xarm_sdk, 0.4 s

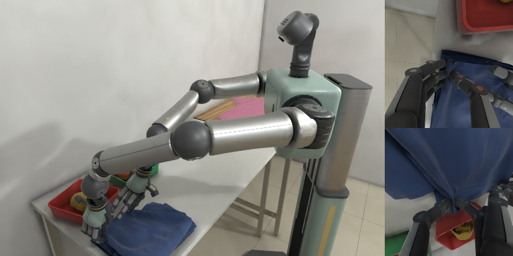R 649 162 65, 32 16 -94, 47 83 30, 1, tips 0 -4 144, 23 86 142, 0 15 146, -23 77 145. L 719 293 64, 14 -19 -97, -45 -89 11, 2, tips 0 10 145, 23 -15 147, 0 -10 146, -23 -15 147. Base. Camera 347 950 764, 8 -91 -41, -100 -9 0
right.set_servo_cartesian([649.3, 162.4, 65.3, 162.4, 11.0, 147.2])
right.set_gripper_position(10)
right.move_thumb(0.0, -4.0, 144.4)
right.move_index(23.0, 86.4, 141.7)
right.move_middle(0.0, 15.2, 145.8)
right.move_ring(-23.0, 77.2, 144.7)
left.set_servo_cartesian([719.4, 293.0, 64.4, 173.7, -12.1, -25.3])
left.set_gripper_position(11)
left.move_thumb(0.0, 9.6, 144.7)
left.move_index(23.0, -15.2, 146.5)
left.move_middle(0.0, -9.7, 146.0)
left.move_ring(-23.0, -14.9, 146.9)
base.move(0.0, 0.0, 0.0)

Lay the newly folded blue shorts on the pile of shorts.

right.set_servo_cartesian([647.9, 159.7, 66.0, 162.5, 11.0, 147.1])
right.set_gripper_position(3)
right.move_thumb(0.0, -9.1, 141.9)
right.move_index(23.0, 97.4, 133.2)
right.move_middle(0.0, 6.6, 141.3)
right.move_ring(-23.0, 93.4, 136.2)
left.set_servo_cartesian([720.9, 295.7, 65.4, 173.7, -12.1, -25.3])
left.set_gripper_position(143)
left.move_thumb(0.0, 23.3, 144.7)
left.move_index(23.0, -94.0, 135.7)
left.move_middle(0.0, -20.3, 147.1)
left.move_ring(-23.0, -93.9, 135.9)
base.move(0.0, 0.1, 0.0)
